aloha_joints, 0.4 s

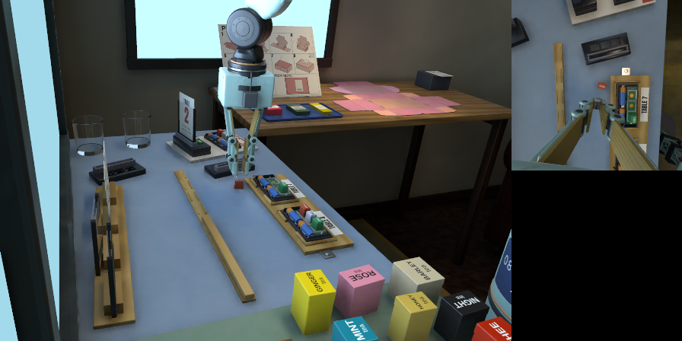R joints 22 41 106 0 33 57, 732 -285 948, 1 0 -100, -98 -19 -1, 15. Torso joints 163. Base. Camera 771 753 1402, -7 -91 -41, -100 5 7
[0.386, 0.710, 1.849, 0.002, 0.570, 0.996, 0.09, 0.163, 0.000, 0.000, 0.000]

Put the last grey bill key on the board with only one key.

[0.453, 0.634, 2.014, 0.004, 0.493, 0.807, 0.08, 0.163, 0.000, 0.000, 0.000]
